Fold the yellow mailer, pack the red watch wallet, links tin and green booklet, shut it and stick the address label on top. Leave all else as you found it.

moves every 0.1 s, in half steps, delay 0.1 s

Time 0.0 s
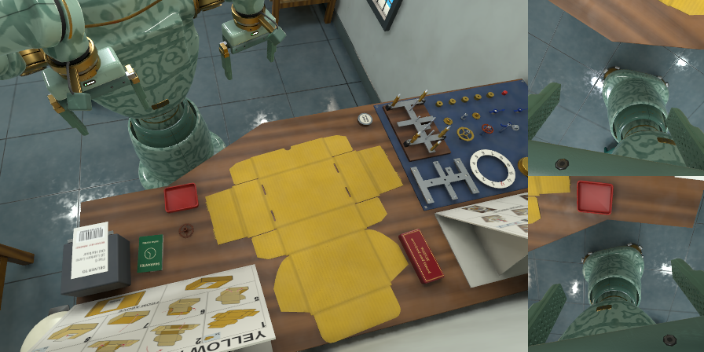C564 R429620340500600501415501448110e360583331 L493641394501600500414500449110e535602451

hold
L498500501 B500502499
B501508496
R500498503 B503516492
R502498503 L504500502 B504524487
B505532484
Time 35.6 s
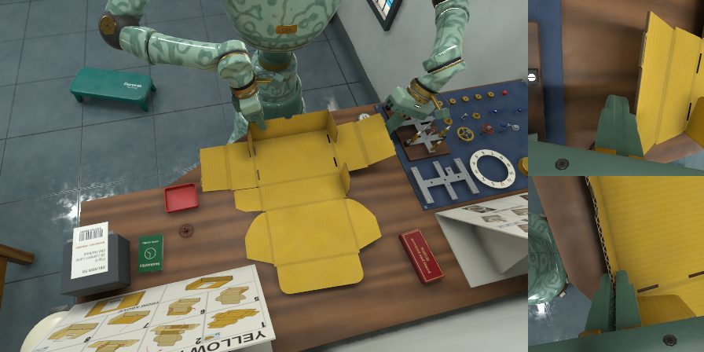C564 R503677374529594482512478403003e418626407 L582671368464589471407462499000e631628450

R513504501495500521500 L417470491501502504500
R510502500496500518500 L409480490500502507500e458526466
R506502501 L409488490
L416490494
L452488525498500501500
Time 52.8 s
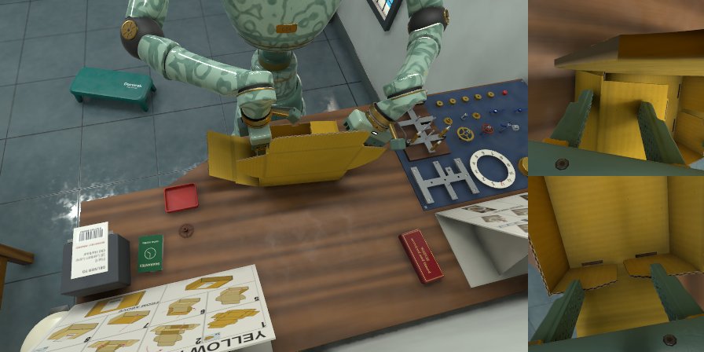C564 R500672353505600499518498402069e435618391 L550672346459586470410458504048e609632425

L504538502489482444500
L504544502486480443500
L508538501484478445500
L512530503486480451500
L511520502491486467500
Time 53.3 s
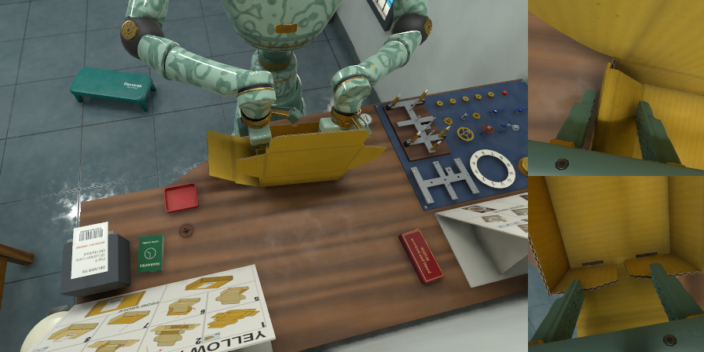C564 R500672353505600499518498402069e435618391 L551681347510589455401505488042e597636423

L509510499494492485484
L508506497498498497500
L506506498499504506490
L510506497500506507490
L512506496501504509490
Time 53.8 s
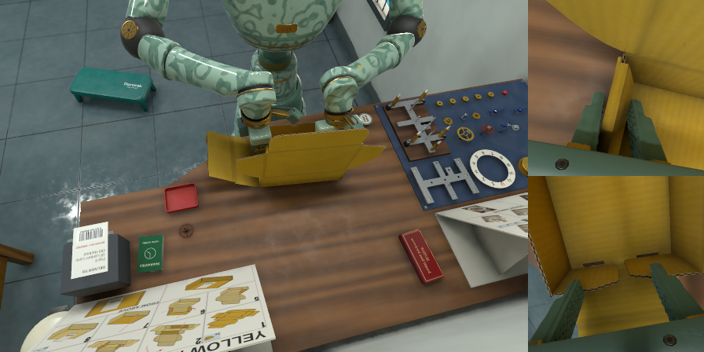C564 R500672353505600499518498402069e435618391 L553681347512587452401506487022e599636425

L510506497501502504490
L509506499502500499491
L506506498503500498493
L503506498503500498494
L505506496502500496495
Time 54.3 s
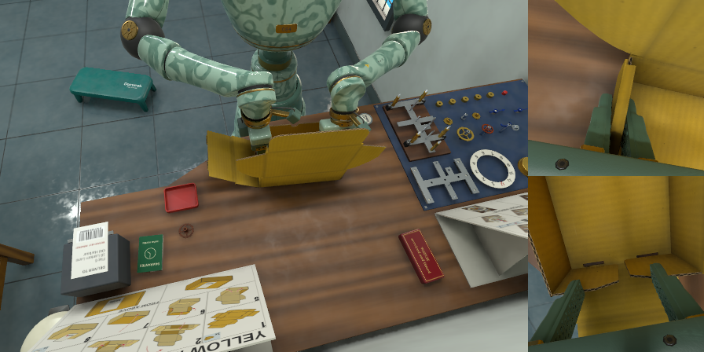C564 R500672353505600499518498402069e435618391 L554681347508587451401503489010e601636426

L505506496502498496495
hold
hold
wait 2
L506512498498498494505
L506520498494498495500
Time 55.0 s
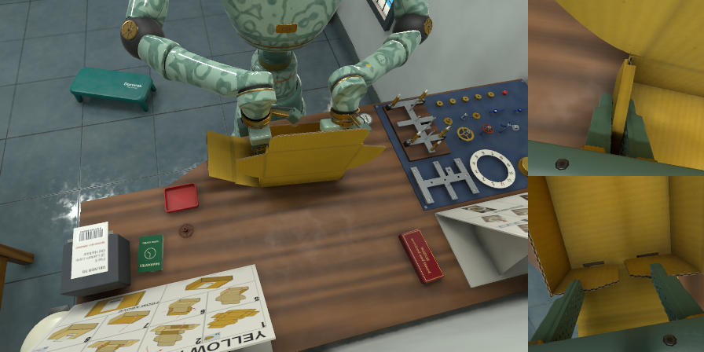C564 R500672353505600499518498402069e435618391 L554681347507587451401502489009e601636426

L506530498492498496505
L506540498494498495505
L507542500
L506538501
L506536501
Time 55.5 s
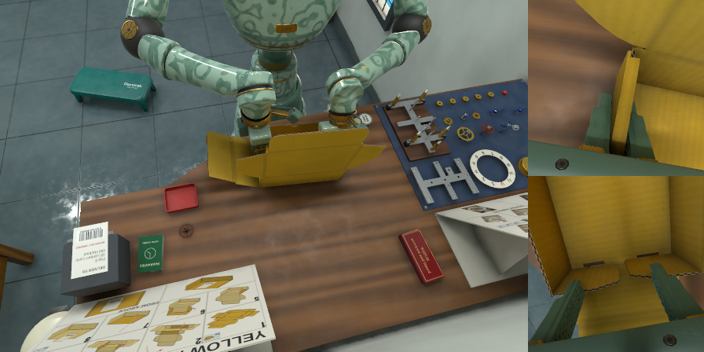C564 R500672353505600499518498402069e435618391 L554685347507584446401501489011e602637427

L506534498499498496505
L506532498
R501502494500500500500 L501502494500500500500
hold
hold
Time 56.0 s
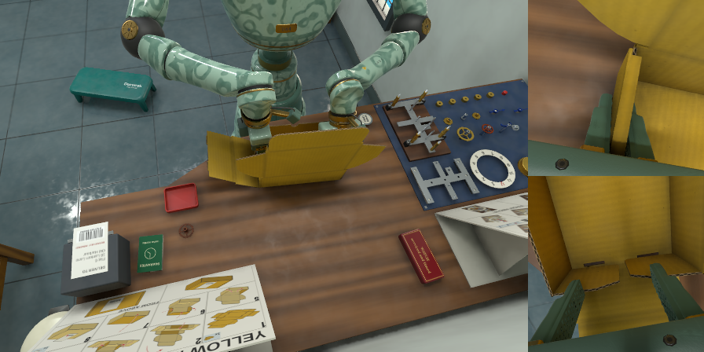C564 R500672353505600499518498402071e435618391 L554685347506585448401500489010e602637427

hold
L502504499498498497505
R500496500 L502504499498500497506
R500474500 L505506496495500496500
R496446498502502499500 L506508495492502496500
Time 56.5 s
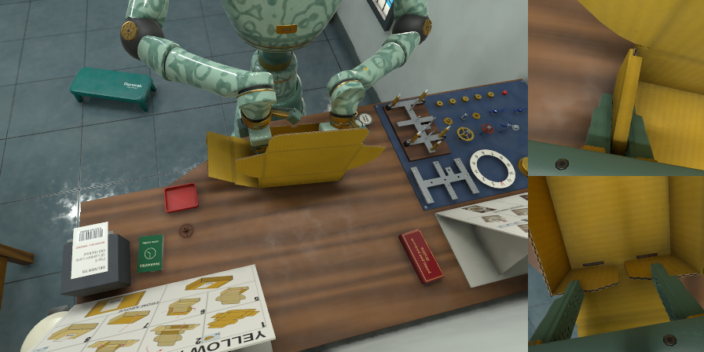C564 R500671353505600499518498402071e434617390 L554685347506585448401500489009e602637427

R483428500503508498500
R464422499505520494495
R440434489510544483500 L505510496493500498500
R420454479516566474477
R410476472521584467500
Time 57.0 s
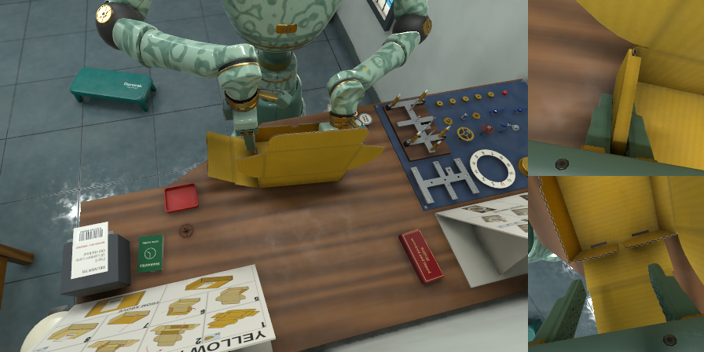C564 R490652352515599502494503400052e419607391 L554685346506585447401500490009e602637427

R408498466524592465478
R411518463523598463500
R416534463523598463480
R428548463521590467500
R447560465517578473500
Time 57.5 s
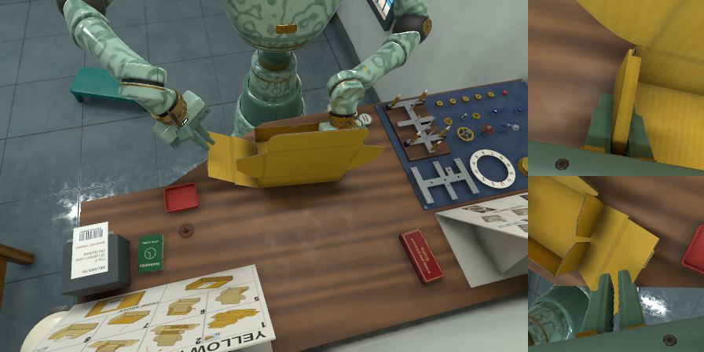C564 R464657341549587493423539450000e401608408 L554685346506584447401500490009e602637428

R474570472512556479500
R504572482507534485500
R531566492502516493500
R546540499
R550490503
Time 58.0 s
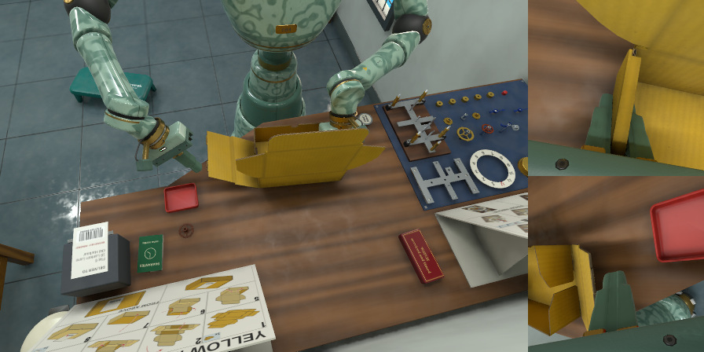C564 R464673337556581483417552478000e404616411 L554685346506584447401500490009e602637428

R548450502498500501520
R550444501500498497500
R553456498501498494540 L506510498
R559474499501498492522
R563490501501496492523
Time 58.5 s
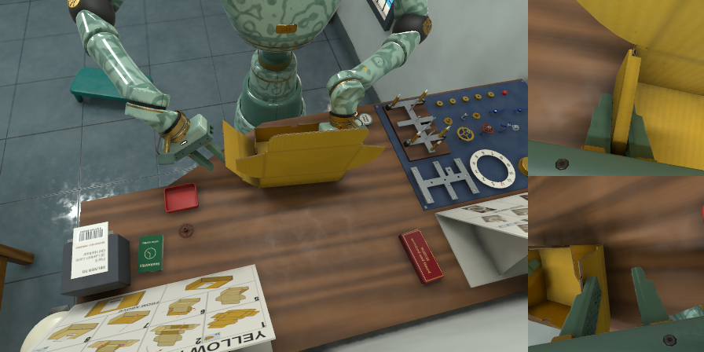C564 R478662337558580483419554477042e407615407 L554685346506584447401500490009e602637428

R566504502501498494500e535524487
R563514501499500498509
R561522502
R560524504500500500490
R558528508
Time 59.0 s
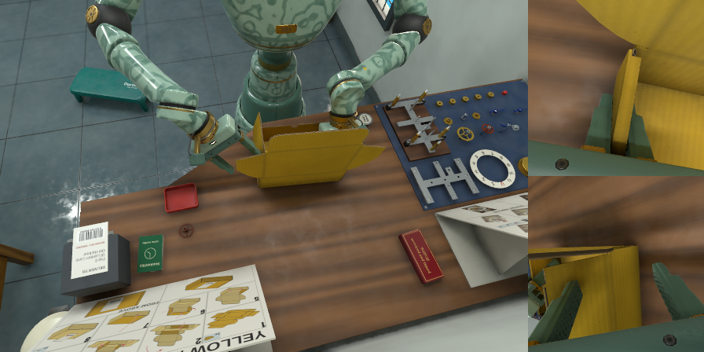C564 R494665338561578484421557476074e416621403 L554685346506584447401500490009e602637428

R551530509500500503483
R536530508499502513500
R518530507496506525495
R508532504490512540500
R502536503482516550493
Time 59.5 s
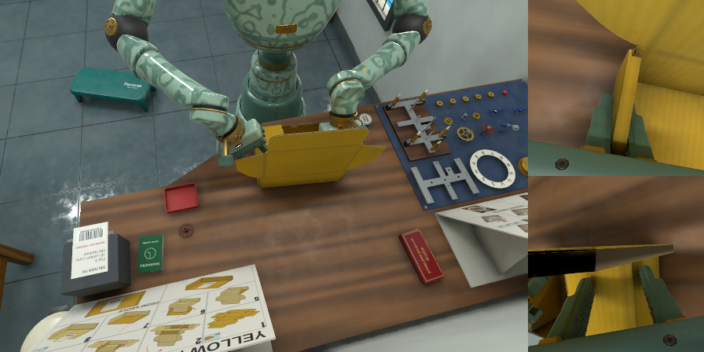C564 R504672340549585480413545478048e425623400 L554685346506584447401500490009e602637428

R498536501476520552500
R498540504473520552500
R492538503474522549500
R488528501478520541500
R490516500486514528500
